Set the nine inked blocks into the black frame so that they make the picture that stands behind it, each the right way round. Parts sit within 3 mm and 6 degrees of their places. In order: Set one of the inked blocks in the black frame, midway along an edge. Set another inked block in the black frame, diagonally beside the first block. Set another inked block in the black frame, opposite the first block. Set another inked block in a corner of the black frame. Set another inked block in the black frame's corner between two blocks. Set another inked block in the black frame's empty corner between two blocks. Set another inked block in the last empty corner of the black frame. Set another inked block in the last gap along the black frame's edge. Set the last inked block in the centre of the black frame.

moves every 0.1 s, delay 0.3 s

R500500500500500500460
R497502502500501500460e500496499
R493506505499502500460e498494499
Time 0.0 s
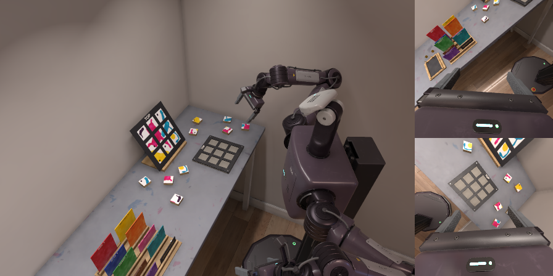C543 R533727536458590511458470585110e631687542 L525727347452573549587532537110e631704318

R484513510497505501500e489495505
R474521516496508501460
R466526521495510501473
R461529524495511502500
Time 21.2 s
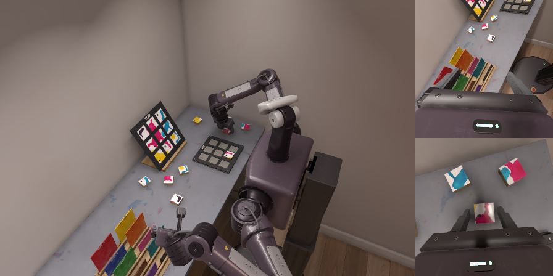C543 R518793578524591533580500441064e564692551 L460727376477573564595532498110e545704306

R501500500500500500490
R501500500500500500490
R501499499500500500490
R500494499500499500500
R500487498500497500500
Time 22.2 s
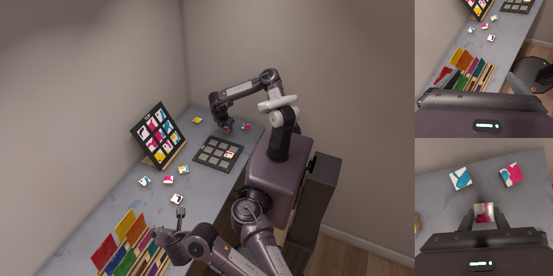C543 R518788577522591534585500447045e567691551 L460727376477573564595532498110e546703307

R492494482500470500500e521504500
R492499482500470500500e522516502
R491500482499471500500e524524503
R492500481499471500500e524527502
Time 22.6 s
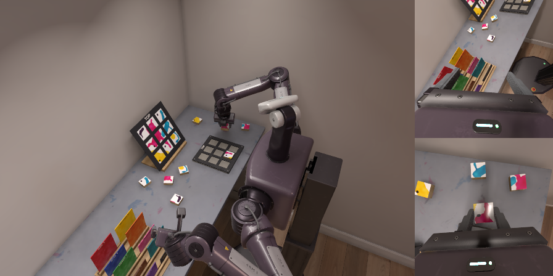C543 R515780572509591540598500478045e577689550 L460727375477573564595532498110e545704306

R492499481500470500500e524524500
R492499481500470501500e522522498
R492500480500470501500
R493500480500470500500
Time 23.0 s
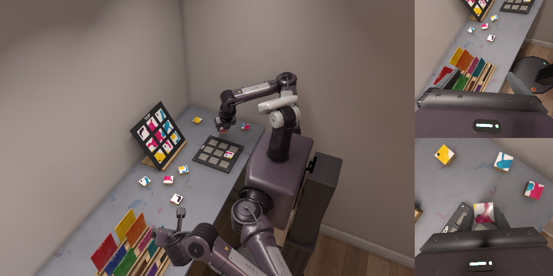C543 R510779563489592538596500529045e587698551 L460727375477573564595532498110e545704306

R493499480500470500500
R493499480500470500500
R493500479500470500500
R493500479500470500500
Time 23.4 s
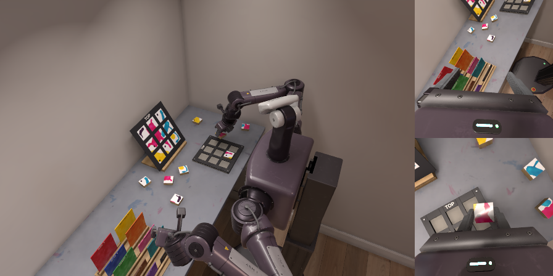C543 R507779554472591529573500569045e596706550 L460727375477573564595532498110e545703306

R494499479500470500500
R495499479499470500500
R495499479499470500500
R495499479500470501500
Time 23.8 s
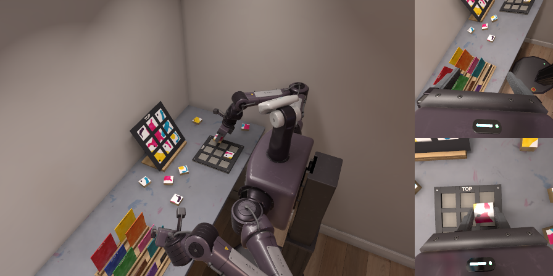C543 R503779545462592514535500594045e601709548 L460727375477573564595532498110e545703306

R495500478500470500500
R495499478500470500500
R496499479500470500500
R497500479500470500500
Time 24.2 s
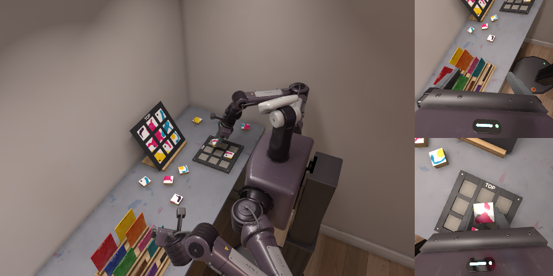C543 R501779537460592498495500600045e601710548 L460727375477573564595532498110e545703306

R497500480500470500500
R497500480500471500500e477486505
R497501480500472500500
R498504483500475500500
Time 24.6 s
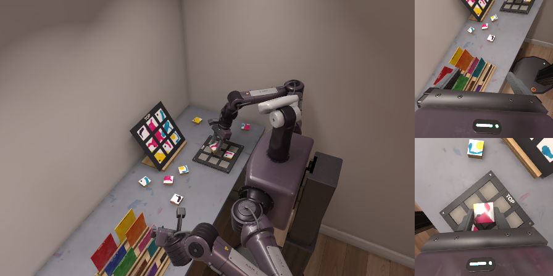C543 R498779527466592478446500584044e595706550 L460727375477573564595532498110e545703306

R499509488500481500500
R500512493500489501500
R501512497500495501500
R501509499
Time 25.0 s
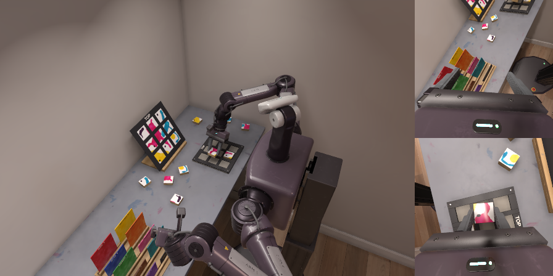C543 R497780519477592467418500558044e584701552 L460727375477573564595532498110e545703306

R501507500
hold
hold
hold
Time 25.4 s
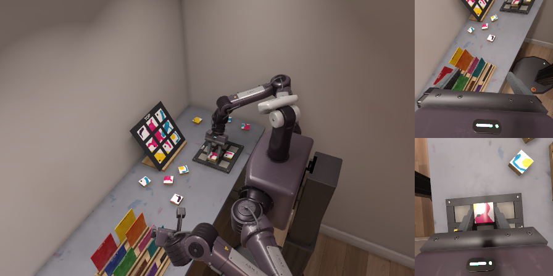C543 R496785517482591464411500545044e580701553 L460727375477573564595532498110e545703306

R502504500
R502508501
R502509501
R501507500
